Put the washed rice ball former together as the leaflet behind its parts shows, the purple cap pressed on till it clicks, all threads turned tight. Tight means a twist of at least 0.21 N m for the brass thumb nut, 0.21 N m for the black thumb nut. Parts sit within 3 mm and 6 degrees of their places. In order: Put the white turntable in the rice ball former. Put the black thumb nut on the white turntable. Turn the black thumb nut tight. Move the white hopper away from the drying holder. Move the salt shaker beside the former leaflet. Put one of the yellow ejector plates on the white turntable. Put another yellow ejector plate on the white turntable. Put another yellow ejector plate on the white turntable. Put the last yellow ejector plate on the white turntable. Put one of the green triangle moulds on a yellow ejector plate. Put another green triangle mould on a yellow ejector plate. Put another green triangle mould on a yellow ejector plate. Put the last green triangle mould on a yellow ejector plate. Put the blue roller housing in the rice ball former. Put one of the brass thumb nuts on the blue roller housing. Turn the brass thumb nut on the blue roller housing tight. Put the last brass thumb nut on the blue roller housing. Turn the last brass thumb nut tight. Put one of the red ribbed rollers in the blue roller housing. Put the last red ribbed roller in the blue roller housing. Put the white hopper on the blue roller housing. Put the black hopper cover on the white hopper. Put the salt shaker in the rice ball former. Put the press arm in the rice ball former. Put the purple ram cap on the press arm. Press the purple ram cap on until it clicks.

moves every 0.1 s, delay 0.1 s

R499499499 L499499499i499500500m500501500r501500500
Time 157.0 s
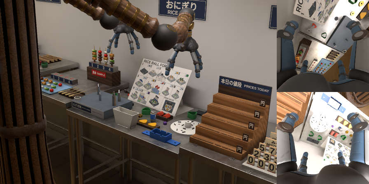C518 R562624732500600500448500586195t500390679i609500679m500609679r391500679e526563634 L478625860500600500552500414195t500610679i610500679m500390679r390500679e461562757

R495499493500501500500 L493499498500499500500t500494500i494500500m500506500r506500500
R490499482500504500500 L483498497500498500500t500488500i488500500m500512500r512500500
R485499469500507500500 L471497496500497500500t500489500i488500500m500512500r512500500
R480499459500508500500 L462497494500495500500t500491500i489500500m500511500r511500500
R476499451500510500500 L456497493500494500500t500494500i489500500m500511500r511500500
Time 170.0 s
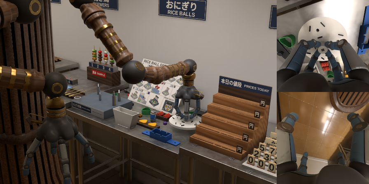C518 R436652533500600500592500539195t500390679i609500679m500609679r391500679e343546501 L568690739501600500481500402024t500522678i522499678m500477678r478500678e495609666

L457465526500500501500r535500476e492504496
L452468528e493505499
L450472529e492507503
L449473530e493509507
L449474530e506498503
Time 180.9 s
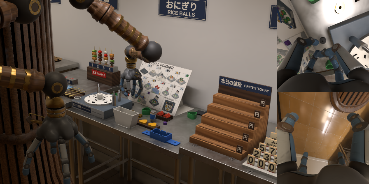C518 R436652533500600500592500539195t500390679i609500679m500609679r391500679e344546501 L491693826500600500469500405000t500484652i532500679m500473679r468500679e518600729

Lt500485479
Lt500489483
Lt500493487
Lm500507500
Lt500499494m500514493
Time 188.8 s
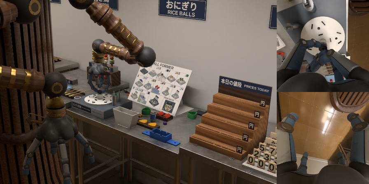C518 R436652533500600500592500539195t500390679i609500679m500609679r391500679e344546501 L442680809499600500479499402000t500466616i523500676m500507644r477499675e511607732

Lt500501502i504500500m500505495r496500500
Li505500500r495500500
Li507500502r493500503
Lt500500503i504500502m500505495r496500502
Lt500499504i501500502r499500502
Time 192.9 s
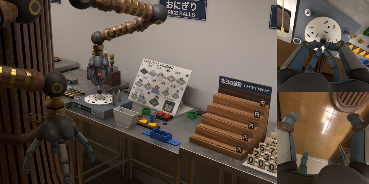C518 R436652533500600500592500539195t500390679i609500679m500609679r391500679e344546501 L442668809500600500584500555014t500517679i517500679m500483679r483500679e526556769

L499500501500471500500
L499500500500471500500
L499500500500471500500e493480515
L499501500499471500500
L499501500499471500500
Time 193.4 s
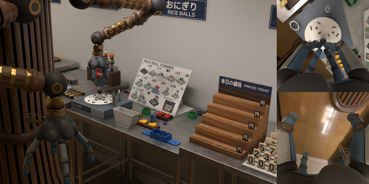C518 R436652533500600500592500539195t500390679i609500679m500609679r391500679e344546501 L442669810501600501541499591014t500517679i517500679m500483679r483500679e524544777

L499501500500471500500
L499502500500473501500
L499502500500475500500e492485512
L499503500500479500500
L499504501500484500500e499499502
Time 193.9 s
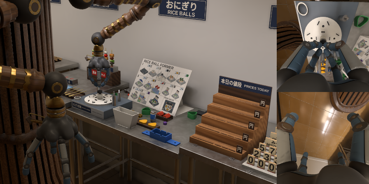C518 R436652533500600500592500539195t500390679i609500679m500609679r391500679e344546501 L441670809500600500488500599014t500517679i517500679m500483679r483500679e519536784

L499507500500488500500e503512495
L499508500500492500500e503513495
L500506500e501509497
L499504500
hold
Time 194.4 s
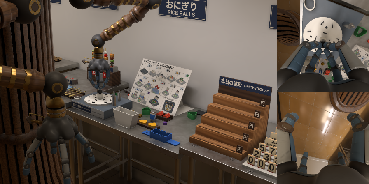C518 R436652533500600500592500539195t500390679i609500679m500609679r391500679e344546501 L442673810500600500468500595014t500517679i517500679m500483679r483500679e519539784

hold
hold
hold
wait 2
L499500499
hold
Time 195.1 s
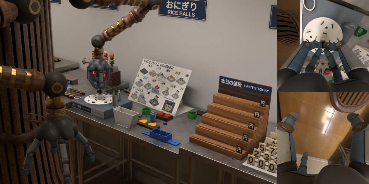C518 R436652533500600500592500539195t500390679i609500679m500609679r391500679e344546501 L441674810500600500468500595014t500517679i517500679m500483679r483500679e519540784

hold
hold
L500502500499484500500e501504498
L501505500499468500500e498501502
L501506500500463500500e492490511
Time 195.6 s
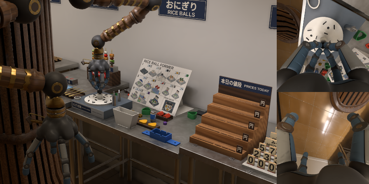C518 R436652533500600500592500539195t500390679i609500679m500609679r391500679e344546501 L442674809500600499453500588014t500517679i517500679m500483679r483500679e519540784

L500505501500469500500
L498506500500502500500
L498506500500538500500
L499506499500554500500e516540471
L500506499500556500500i501501501e514540470
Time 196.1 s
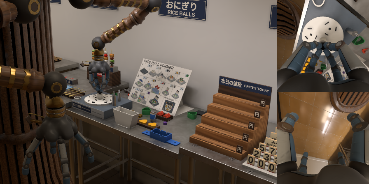C518 R436652533500600500592500539195t500390679i609500679m500609679r391500679e344546501 L442676809500600500457500590014t500517679i516499678m499483679r484501678e519543783

L499506500500556500500r498499501e512542468
L499506500500557500500e509542467
L499506500500557500500i502501501
L499506500500557500500i502501502r498498502
L499506500500557500500
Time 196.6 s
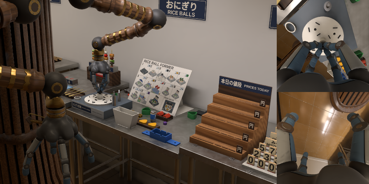C518 R436652533500600500592500539195t500390679i609500679m500609679r391500679e344546501 L442677809500600500558500582014t500517679i516500678m500483679r484501678e526563766

L499506500500557499500i503501502e495543468
L499506500499557499500r497497502e491542469
L499506500499556500500i503501502e488544467
L499506500500557500500e484545466
L499506500500558499500r496497502e479545466
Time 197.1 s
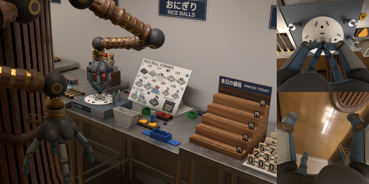C518 R436652533500600500592500539195t500390679i609500679m500609679r391500679e344546501 L442676809499600500599501489014t500517679i516500678m500483679r484501678e523586748

L499506500499556499500i504502502e480536474
L499506500499549500500e482528480
L499506500499543500500r495498503e480528479
L499506500499545499500i504502503e474533476
L499506500499553499500e466538473
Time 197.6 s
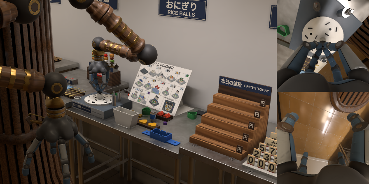C518 R436652533500600500592500539195t500390679i609500679m500609679r391500679e344546501 L442677809500600500549500413014t500517679i516499678m500483679r484500678e513605734

L499507500499558500500i505503503r494498503e460540471
L500507501500559500500e455538472
L499507501499559499500m501501500e450536475
L499507501499560499500e447532478
L500507501499560499500i507504503r494499503e447528481
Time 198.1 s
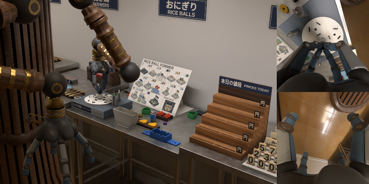C518 R436652533500600500592500539195t500390679i609500679m500609679r391500679e344546501 L442676809500600500446500416015t500517679i515499678m500482679r484499678e490625720

L500507500499559500500m500501499e448524484
L500504500499546499500e461516490
L500498501499523499500r494499503
L500496501499493499500i504501502r494499503
L500497501500464500500i497498499r499500501
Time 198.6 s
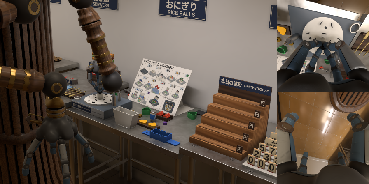C518 R436652533500600500592500539195t500390679i609500679m500609679r391500679e344546501 L442676809500600500404500473014t500517679i521503681m500483679r479499681e468635714

L500499500500447500500i496498498r503501498
L500500501500443500500i496498498r505501498
L500500501500443500500e554469519
L499501501500442501500
L499501501499442501500
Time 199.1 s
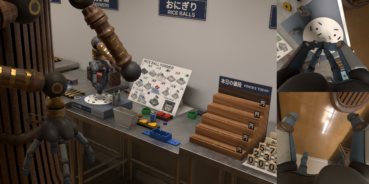C518 R436652533500600500592500539195t500390679i609500679m500609679r391500679e344546501 L442675809501600500472500404014t500517679i518500679m500483679r483499679e492624721

L500500501499443501500
L499500501500443501500e540459527
L499500501500442501500
L500500500500446501500e526464523
L500500500500454501500e517473516
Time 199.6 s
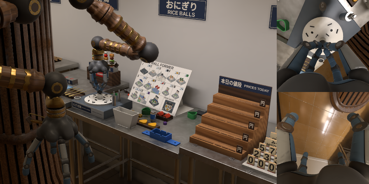C518 R436652533500600500592500539195t500390679i609500679m500609679r391500679e344546501 L442675809501600500574499433014t500517679i517500679m500483679r483500679e514602737

L499500500499459501500
L499500501499457501500
L499500501500450501500
L499500500500446501500
L500499500500446500500e511458530
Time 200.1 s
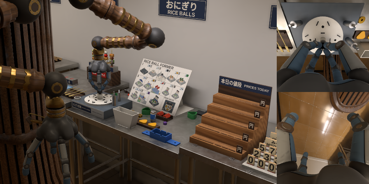C518 R436652533500600500592500539195t500390679i609500679m500609679r391500679e344546501 L442675809500600500599500517014t500517679i517500679m500483679r483500679e523585749

L500499501500456500500
L499500500500478501500
hold
hold
hold
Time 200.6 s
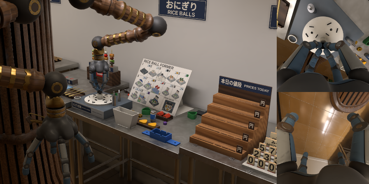C518 R436652533500600500592500539195t500390679i609500679m500609679r391500679e344546501 L442675809500600500578500563014t500517679i517500679m500483679r483500679e526572759

L499500500500477500500
L499500501500453500500
L499500502500445500500e497459533
L499500501500445500500
L499499500500445500500
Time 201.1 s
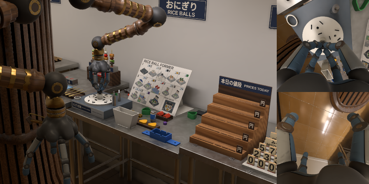C518 R436652533500600500592500539195t500390679i609500679m500609679r391500679e344546501 L442676809500600500521500598014t500517679i517500679m500483679r483500679e525560768

L500499500499445500500
L500501500499445500500e486463530
L499503500500446501500
L499504500500475501500
L499506500500520500500
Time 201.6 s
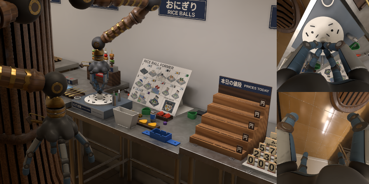C518 R436652533500600500592500539195t500390679i609500679m500609679r391500679e344546501 L442676809500600500429500570014t500517679i517500679m500483679r484499679e518541785

L499507499499548500500r499501500e513535475
L499507499499556500500e514540470
L498506500500557500500i498500499m501499501r498499501e512543467
L498506500500557500500m501498502r497499502e509544466
L499506501500557500500r497498502e506544465
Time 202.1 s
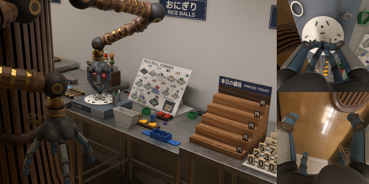C518 R436652533500600500592500539195t500390679i609500679m500609679r391500679e344546501 L442677809500600500510500599012t500517679i518500679m499485678r484501678e524555773

L499506501500557500500i497500499e503544465
L499506501500557500500m502497502
L499506501501556499500r496497502
L500506501501557499500m502496502
L500506501500558499500i496499498m502496503r496497503e487545464
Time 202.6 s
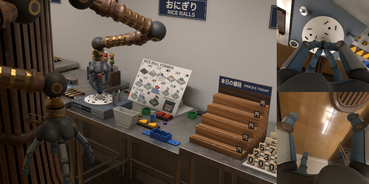C518 R436652533500600500592500539195t500390679i609500679m500609679r391500679e344546501 L442677809500600500592500539012t500517679i518500679m499485678r484501678e525578755

L500506500500559499500m502496503e483544465
L500506500500560499500m502495503r495497503e478545465
L500507500500560499500e474546466
L500507500499559499500m502495503r494497503
L500507500499559499500i495500497m502495503
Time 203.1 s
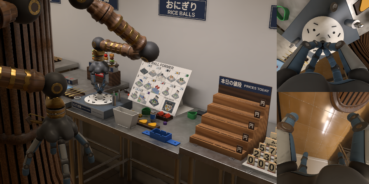C518 R436652533500600500592500539195t500390679i609500679m500609679r391500679e344546501 L442677809499600500576501435013t500517679i518500680m500484678r485500678e515601736

L500507500499560499500m502495503r493497503
L500507500499560499500i494500497
L500507500498560499500m502495503r493498503e452536477
L499507500498560499500
L499507500498559499500i495500497
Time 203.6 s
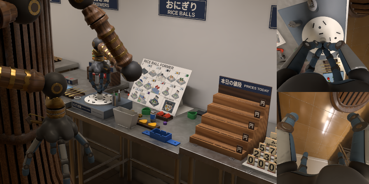C518 R436652533500600500592500539195t500390679i609500679m500609679r391500679e344546501 L442677809499600501474501403013t500517679i517500679m499483679r483498679e493623720

L499507500498559499500m503495503r494500503
L499507501498560499500i495501497
L500506501498554500500r494501503
L500501501498532500500m503494503
L500497501499506500500i498500499
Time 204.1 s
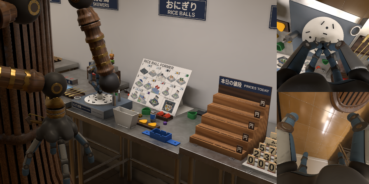C518 R436652533500600500592500539195t500390679i609500679m500609679r391500679e344546501 L442677809500600501404500472013t500517679i514500677m499483679r483498679e465636712

L501497500499476500500i503500502m503495502r498501501
L501499500499452500500m501500500r504501498e540486508
L500500500500444500500m498504498r505501498
L500500501500443500500
L499500501500442500500r502500499
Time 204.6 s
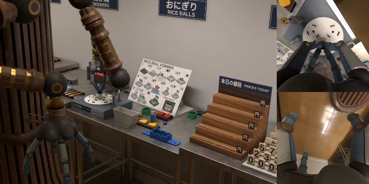C518 R436652533500600500592500539195t500390679i609500679m500609679r391500679e344546501 L442676809500600500443500417016t500517679i516500678m501481680r481500680e477632716

L499500501500442501500m499502499
L499500501499443501500e550464523
L500500501499443501500
L500500501500442501500
L499501500500442501500
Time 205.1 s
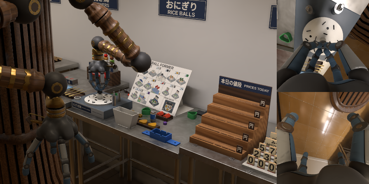C518 R436652533500600500592500539195t500390679i609500679m500609679r391500679e344546501 L442676809501600499550499413014t500517679i516500678m500483679r483500679e505613728

L499500500500443501500
L499500500500449501500
L500500501500470501500
L500500501500490501500
L499500500
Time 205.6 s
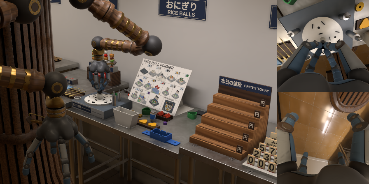C518 R436652533500600500592500539195t500390679i609500679m500609679r391500679e344546501 L442676809500600500598500479014t500517679i516500678m500483679r483500679e519595742

hold
L499500500499496500500
L499500501499475500500e510478517
L499500501500454500500
L499500501500446500500
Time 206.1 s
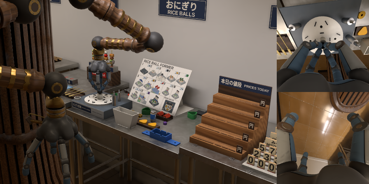C518 R436652533500600500592500539195t500390679i609500679m500609679r391500679e344546501 L442676809500600499600500506014t500517679i516500678m500483679r483500679e521590745

L500500501500445500500
L500500500500445501500e508458530
L499500499500445501500
L499499500500445501500
L499499501499445500500
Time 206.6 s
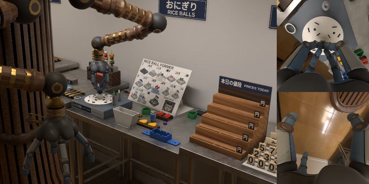C518 R436652533500600500592500539195t500390679i609500679m500609679r391500679e344546501 L442676809500600500543500590014t500517679i516500678m500483679r483500679e526568763

L499500501499446500500e494461531
L500500500500446501500
L500501500500445501500
L499503500499445500500e485465530
L499504500499471500500
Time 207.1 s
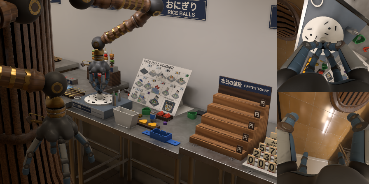C518 R436652533500600500592500539195t500390679i609500679m500609679r391500679e344546501 L442676809500600500441500581014t500517679i516500678m500483679r483500679e522547779

L499506500500516500500
L499507499500546500500
L500507499500555500500i502501501e513542468
L500507500500557500500e510542468
L499507500500557500500i502500502e507544466
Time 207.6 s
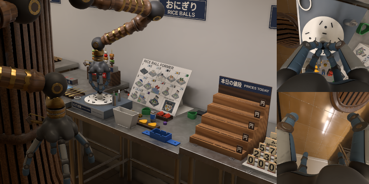C518 R436652533500600500592500539195t500390679i609500679m500609679r391500679e344546501 L442677809500600500486500599014t500517679i516500678m500483679r484501678e523553775

L499507500500557500500i502500502r498498502e504544465
L499507500500557500500e501544465
L499507500500557500500i503500502e497545465
L499507500500557500500r498498502
L500507500499557500500r497497502
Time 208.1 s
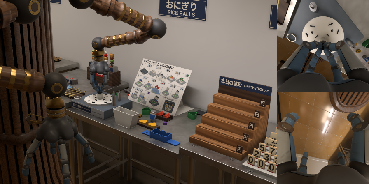C518 R436652533500600500592500539195t500390679i609500679m500609679r391500679e344546501 L442677809500600500581500559014t500517679i516500678m500483679r484501678e525575757

L500507500499558499500i503500502
L499507500499559499500i503500502
L499507500500559499500i504501503r496497503
L499507500500560499500e472544467
L499507500499560500500r495497503e468543469
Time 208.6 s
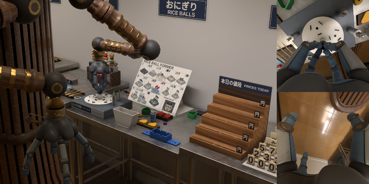C518 R436652533500600500592500539195t500390679i609500679m500609679r391500679e344546501 L442677809500600501589501455014t500517679i516499678m500483679r485500678e516599738

L500508501499559500500e462543470
L500508501499559499500e457541471
L499508501499560499500i505502503r494498503e453538473
L500508501499560500500
L500508500499560500500i506502503r493498503
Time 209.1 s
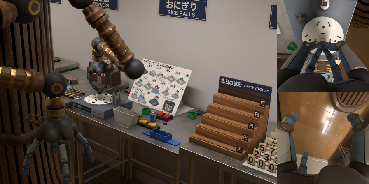C518 R436652533500600500592500539195t500390679i609500679m500609679r391500679e344546501 L442677809500600501499501400014t500517679i516499678m500482679r485500679e496621722

L500508500499560500500i506503503
L500508501499560499500i507503503
L500508501499560499500i507504503m501502499
L500507501499555500500i508504503
L500502501499535500500i508504504r493498503
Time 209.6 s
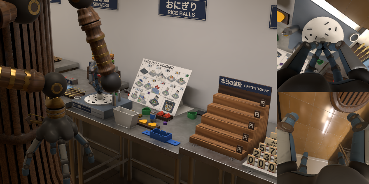C518 R436652533500600500592500539195t500390679i609500679m500609679r391500679e344546501 L442677809500600501410500457015t500517679i515499678m500482679r484500678e467636713

L500497500499509499500i508504504
L500497500499479499500i506502503m500502499
L500498500499456500500i497498498r502501499e533490507
L500499501499446500500i495497497m499500500r505502498
L500500501500443500500i495498498m500499500
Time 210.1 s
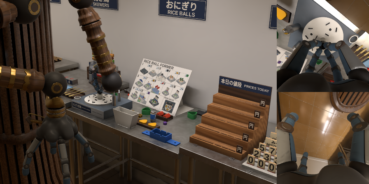C518 R436652533500600500592500539195t500390679i609500679m500609679r391500679e344546501 L442676809500600500424500435013t500517679i521501680m500484679r479498680e468635714

L500501501500443501500
L500500501500443501500
L500500501500442501500
L500500501500445501500e547465522
L499500501500465501500
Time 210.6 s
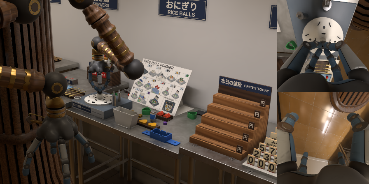C518 R436652533500600500592500539195t500390679i609500679m500609679r391500679e344546501 L442676809501600500525500403014t500517679i517500679m500483679r482500679e495621723

L499501500500488501500
L499501500
hold
L500500501500498500500
L500500501500478500500
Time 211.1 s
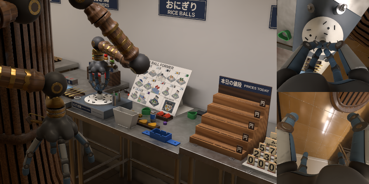C518 R436652533500600500592500539195t500390679i609500679m500609679r391500679e344546501 L442676809500600500545500411014t500517679i517500679m500483679r482500679e503615726

L500501500499455500500
L500501501500444500500
L499500501500442501500
L499499501500442501500e527455532
L499500500500443500500
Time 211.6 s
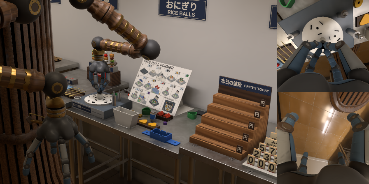C518 R436652533500600500592500539195t500390679i609500679m500609679r391500679e344546501 L442676809500600500598500481014t500517679i517500679m500483679r482500679e516599738

L499500500500444501500
L499499501499445501500
L499499501499445501500
L499500500500445501500e507458530
L500500500500445501500
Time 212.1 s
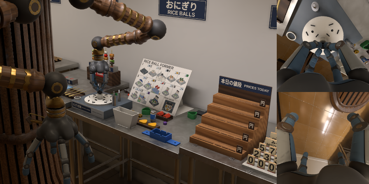C518 R436652533500600500592500539195t500390679i609500679m500609679r391500679e344546501 L442676809500600499563500578014t500517679i517500679m500483679r482500679e525576757

L500500500500445500500
L499500501500445500500
L499499500499445501500e493461530
L499500500499446501500
L499503501500446501500e487465529
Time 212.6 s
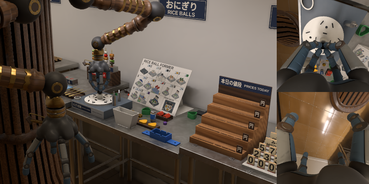C518 R436652533500600500592500539195t500390679i609500679m500609679r391500679e344546501 L442676809500600500462500592014t500517679i517500679m500483679r482500679e524554774

L499505500500467500500
L500506500500511500500
L500507500500544500500
L499507499500555501500i499500499
L499507500500557501500m500499501e509544466
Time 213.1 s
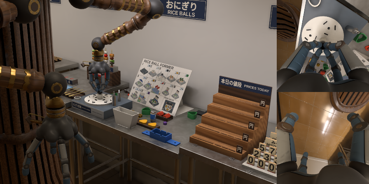C518 R436652533500600500592500539195t500390679i609500679m500609679r391500679e344546501 L442677809501600500464500593013t500517679i518500680m500484678r484501678e522551777

L499507500499557500500m500499502e505544467
L498507500499557500500i498499499r498498502e502544466
L498507501500557500500m499498502
L499507501501557500500i497499499m500497503r497497503
L500507501501557499500m500496503r497496503
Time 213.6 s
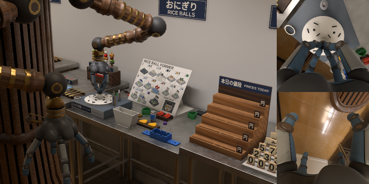C518 R436652533500600500592500539195t500390679i609500679m500609679r391500679e344546501 L442677809500600499564501576012t500517679i518500679m500485678r484502678e525573759

L500507501500557499500
L500508501500558500500m499495502e484545465
L500508501500559499500i496500498r495496502
L500508501500559499500m499495502r495495502
L500508500500560499500m499495503r494496503
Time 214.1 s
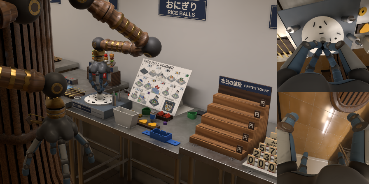C518 R436652533500600500592500539195t500390679i609500679m500609679r391500679e344546501 L442677809499600500598501478012t500517679i518499680m500484678r485501678e518596741

L500507500500560499500i495501498m499495503r494495503
L500507500499560499500
L499508500499560499500i495502497m499495503
L499508500498559498500r494496503e453535477
L499508500498559499500
